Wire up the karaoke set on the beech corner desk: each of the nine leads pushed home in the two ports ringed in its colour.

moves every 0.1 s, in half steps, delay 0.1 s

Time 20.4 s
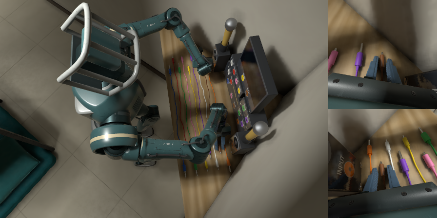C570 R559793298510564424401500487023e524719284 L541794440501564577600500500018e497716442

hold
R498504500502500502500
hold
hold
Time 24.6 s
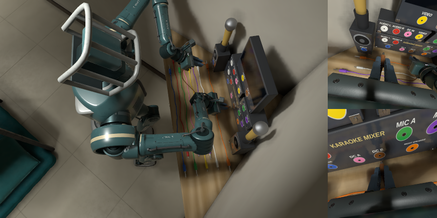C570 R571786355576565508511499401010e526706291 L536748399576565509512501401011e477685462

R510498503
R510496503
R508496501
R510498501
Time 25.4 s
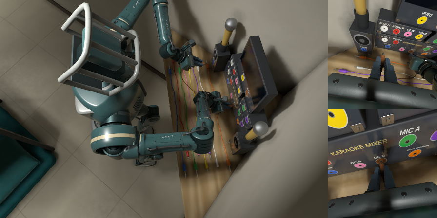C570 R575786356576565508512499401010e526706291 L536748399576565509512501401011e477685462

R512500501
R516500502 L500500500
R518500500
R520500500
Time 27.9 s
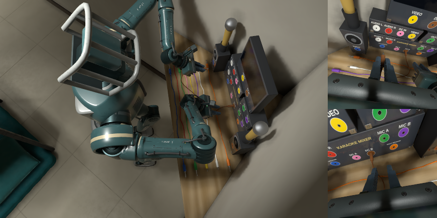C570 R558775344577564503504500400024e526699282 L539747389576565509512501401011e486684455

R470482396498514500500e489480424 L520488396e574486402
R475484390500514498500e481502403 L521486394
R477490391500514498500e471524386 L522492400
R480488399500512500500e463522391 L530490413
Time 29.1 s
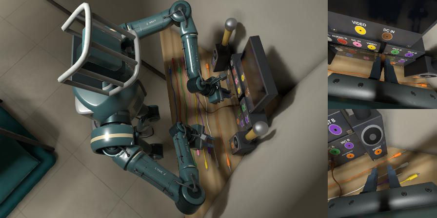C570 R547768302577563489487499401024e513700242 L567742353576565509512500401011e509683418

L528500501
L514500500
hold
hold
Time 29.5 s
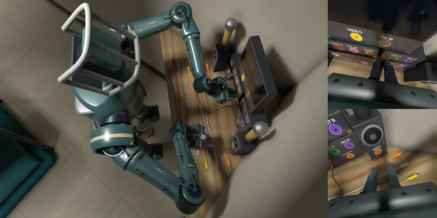C570 R547769302577563489487499401024e513700242 L572742354576565509512500401011e509684417

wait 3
L504500500
L508498501
L510498501
L510498501500498500500
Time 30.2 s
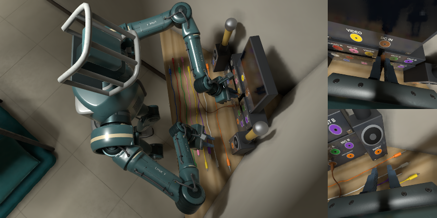C570 R547768302577563489487499401024e513700242 L573742354576564509512500401011e509685417

L510498501
L510498501
L510498501
L510500501
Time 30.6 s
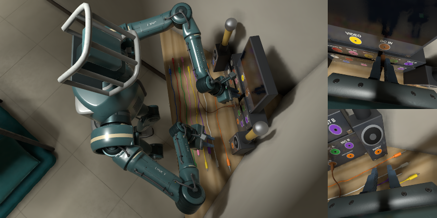C570 R547768302577563489487499401024e513700242 L575742354576564509513500401011e509685416

L512498501500498500500
L512498501
L510498501
L510500501
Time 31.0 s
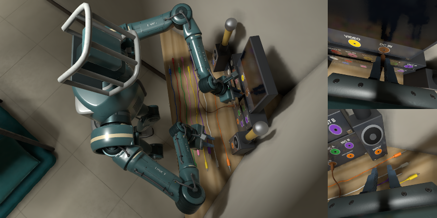C570 R547768302577563489487499401024e513700242 L578741354576564510514500401011e510685416

L512500501
L512500501
L512500501
L514500502
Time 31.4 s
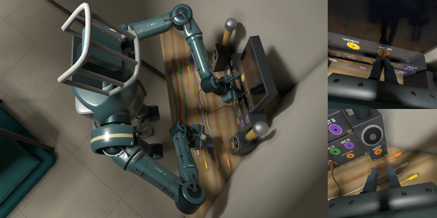C570 R547768302577563489487499401024e513700242 L580741354576565510514500401011e510685415

L516500502
L518500504
L520500504
L522500505
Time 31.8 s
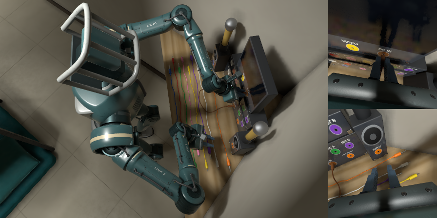C570 R547768302577563489487499401024e513700242 L581741355575565510513500401011e510686415

L521498507
L525498507
L527498507
hold
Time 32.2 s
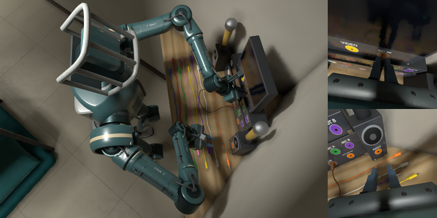C570 R547768302577563489487499401024e513700242 L582741355575566510513500401011e510686415

hold
L514498504
L504498500501498494513
L500498498
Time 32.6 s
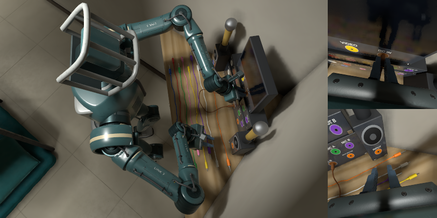C570 R547768302577563489487499401024e513700242 L582741355574566510513500401011e510686415

hold
hold
L498500500
L490496499
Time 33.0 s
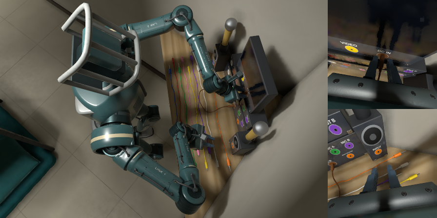C570 R547768302577563489487499401024e513700242 L582741354576565511514500401024e510686414

L476488499
L458480499500496500500
L442476499500490500500e494472499
L426476499500480500500
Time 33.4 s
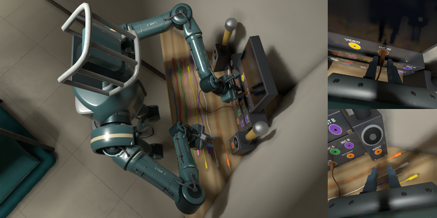C570 R547769302577563489487499401024e513700242 L577739354576564511515500401024e509684416

L415478500500472500500
L413482504502466500500
L416488508502462500500
L428502516502460500500
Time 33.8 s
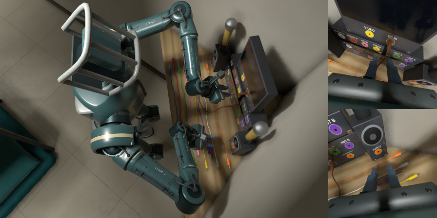C570 R547768302577563489487499401024e513700242 L560734354573564524532500405024e509679412

L441518523500460500500e502492466
L458538535502460500500e500486468
R500500498500502500500 L471550545502460500500e498482470
R503500494500508500500 L481556554502460500500e499488478
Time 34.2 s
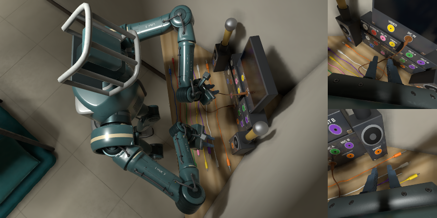C570 R547769302577563489487499401024e513700242 L548738359563564544557500418024e509677405

R503500488500516500500 L485558561500460500500e501502490
R504500482502524500500 L484554567500462500500
R505502478500530500497 L481548572500462500500
R507502475500536500500 L477544576500462500500
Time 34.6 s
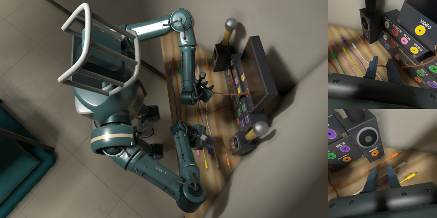C570 R548768300575563482476500403024e514701243 L544749371549563560578500437024e510678403

R507500473500538500500 L477540578500460500500
R505500472500538500500 L475540576502460500500
R505502472500538500500 L475540576502462500500
R505504476500540500500 L475540574500462500500
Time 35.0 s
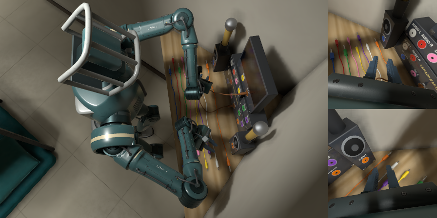C570 R549769294568563463452500412021e516703246 L539758387530563572592500462024e510685411

R505508478500540500500 L477540574500462500500e496526538
R506514485500540500500 L482550570500462500500e496532532
R506520487500538500500 L488558563500464500500
R507526491500538500500e516506536 L498568554500468500500
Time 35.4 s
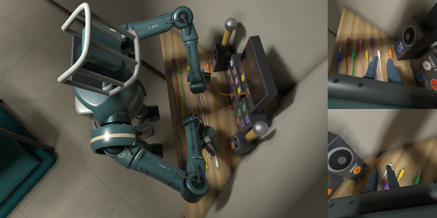C570 R550771290554564445429500430021e518707250 L535767402510563577599500488024e510691419

R507528493500538500500e521490547 L503570547502474500500
R506528497500538500500e519494547 L506562535500480500500
R504528496500538500500e515498542 L507548523500486500500
R504530496500538500500e512504538 L505526511500492500500
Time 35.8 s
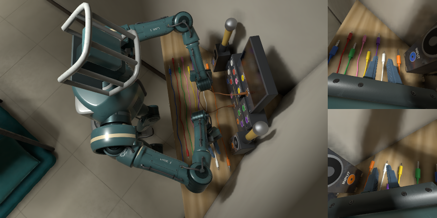C570 R552776288537564433412500452021e521708259 L534781413494562578600500508024e509701422

R506528497500538500500e508512533 L502512504
R504526498502534500500
R502522498502528500500
R502516498500520500500
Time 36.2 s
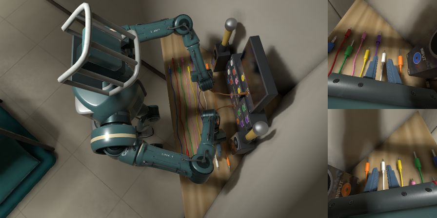C570 R553782287518564425403500477021e523710266 L535785414491562578599500512024e509704421

R502510500500514500500e502504514
Re503496510
hold
hold
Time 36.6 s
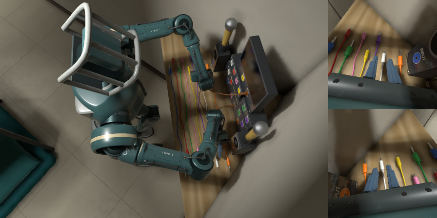C570 R553784287509564424401500488021e524712269 L535785414491562578599500512024e509703421

R501504494 L502506504
R504510486 L503512512498498500500
R505520474 L503520523
R508526469 L505526529496498500500
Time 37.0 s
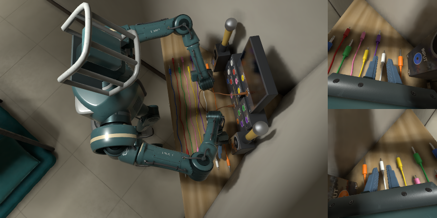C570 R553786285510565424401500488021e523712268 L536786416491563577599500512024e509704422

R505526472 L503528527496498500500
R504524482 L502526520
R501520490 L501522510
R501518494 L502520504
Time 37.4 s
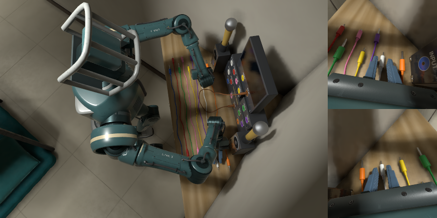C570 R555791280510564424401500488021e522714266 L536792421490564576599500513024e508707425

R500514498 L500514502
R500510498 L500508502
hold
L500504500
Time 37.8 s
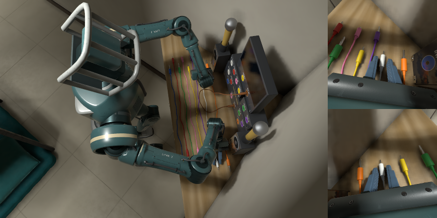C570 R555793280510564424401501488021e522716266 L536794421490564576599500513024e508709424

hold
hold
R500504500500500502479 L500504502500500500477
hold
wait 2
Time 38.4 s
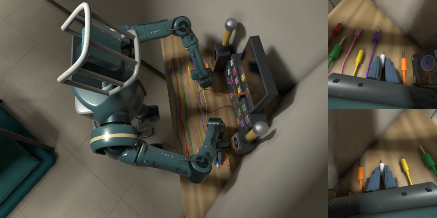C570 R555793280510564424401501488012e522716266 L536794421490564576599499513012e508709424

hold
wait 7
R498492500500496502500 L500498502498504502500
R498478502500490502500 L500490502498508502500
R499460510500482500500 L500478500500516500500
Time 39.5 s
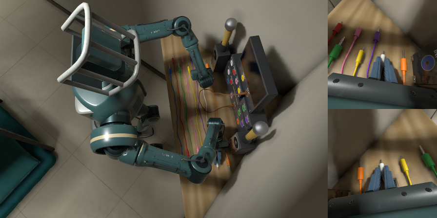C570 R555793280510564424401500487010e522716266 L536794421491564576599500512011e508709424

R495452522500476500500e503462488 L500468498500526500500
R492450535500468500500e506458499 L503462494500534500500
R490452547500462500500 L503458492500536500500e491470525
R487456557500460500500 L504460486500538500500e491474525
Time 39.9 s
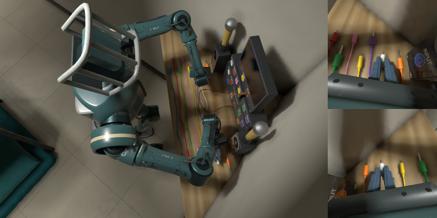C570 R554784284523564427405500470010e523709264 L536788421504565576600500495011e507702428

R487460563500462502500 L504464482500538500500
R488460565500462502500 L505466476500540500500
R490460563502462500500 L505468474500540500500
R491458561502460500500 L507472473500540500500
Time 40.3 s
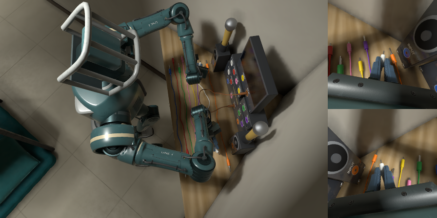C570 R551775297542564436417499444010e524702267 L537780417525565572595500468011e505696432

R491458561500460500500 L511476473500538500500e490488519
R491456561500460500500 L517480472500538500500e487500527
R490456563500462502500 L524484471500538500500e487510527
R493454562500462502500 L526486469500540500500e487506525
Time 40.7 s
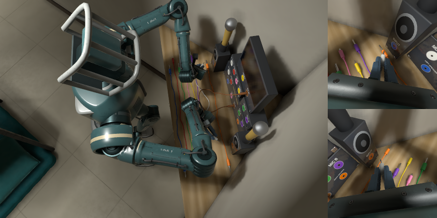C570 R549766310559565451436500423010e525696271 L540775412544565563582500442011e503693435

R491456561500462500500 L528488469500540500500e485510528
R489456561500460500500 L528490469500540500500e485508526
R488456563502460500500 L532492472500540500500e482508530
R490460565502460500500 L537496476498540500500e480504530
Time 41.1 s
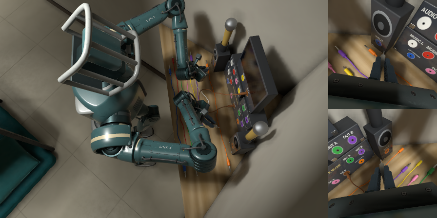C570 R547757323570565469460499408010e525689274 L545772405559565548562501422011e501695440

R488464565500462502500 L543500481498538500500e478508534
R488472567500462502500 L550506488500538500500e478514530
R488480569500462500500 L553510494500538500500
R487488563502464500500 L551512498500536500500
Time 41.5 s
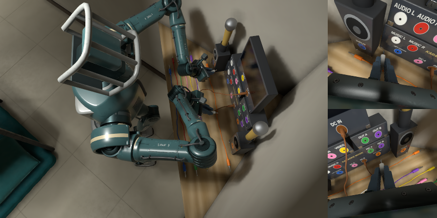C570 R545749336575565490487499401010e524682277 L554772401570565529538501407011e497697446

R489488555502470500500e498484514 L544508499498530500500e484506520
R491492539500478500500 L530508498498522500500e486516516
R495494526500486500500 L520506498500514500500e490516513
R499496510500492500500
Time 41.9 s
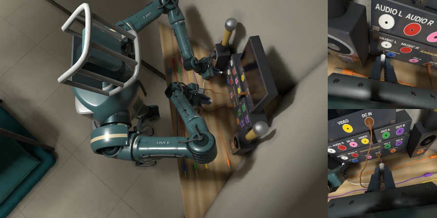C570 R542746348576565507509499400010e524680280 L563774401575565513517501401011e493698450

R500498502 L504500500500502500500
hold
hold
R500500500
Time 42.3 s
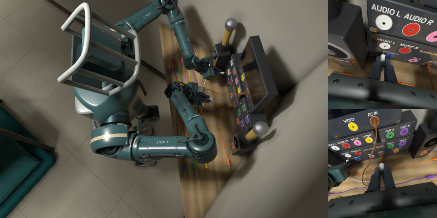C570 R542746349575565509513499401010e523679280 L565775401575565511514501401011e492699451

L502498500
L506496501
L510496501
L510496501
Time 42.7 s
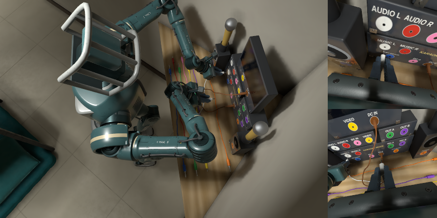C570 R542746349575565509513499401010e523679280 L565774401575565511514501401011e493699451

L512498501
L512500499
L512500499
L510500501
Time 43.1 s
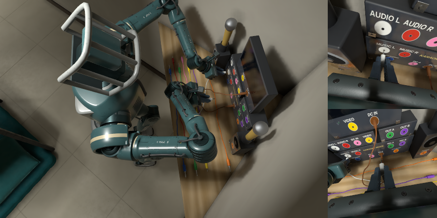C570 R542746349575565509513499401010e523679280 L568774401575565511514501401011e493699450

L510500501
L512500501
L514500502
L516500502
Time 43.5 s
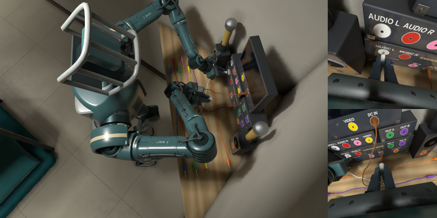C570 R542746349575565509513499401010e523679280 L569774401575565511514501401011e494699449

L516500504
L518500504
L522500505
L523500507
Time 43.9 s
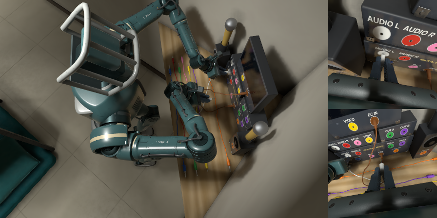C570 R541746349575565509513499401010e523679280 L571774401574566511514501401011e494699449

L523498507
L525498507
hold
hold
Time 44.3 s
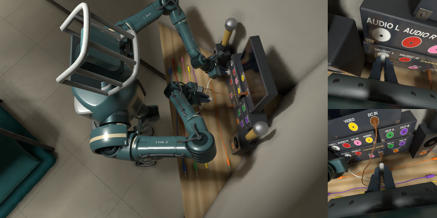C570 R541745349575565509513499401010e523679280 L571774402574567511514501401011e495699448

L514498504
L504498502501500494514
L500498500
hold
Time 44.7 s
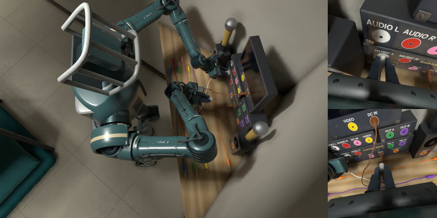C570 R542746349575565509513499401010e523679280 L572774402575566511514501401019e494699449

hold
L498500502
L490496501
L476488499
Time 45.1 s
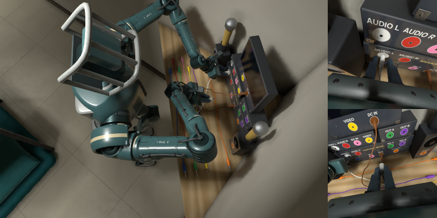C570 R542746349575565509513499401010e524679280 L571774402575565511514501401025e494699449

R500500502 L456476501500498500500
R501502508 L441468509500496500500
R503502527 L427464524500494498500
R503502547 L419466539500492498500e446482546
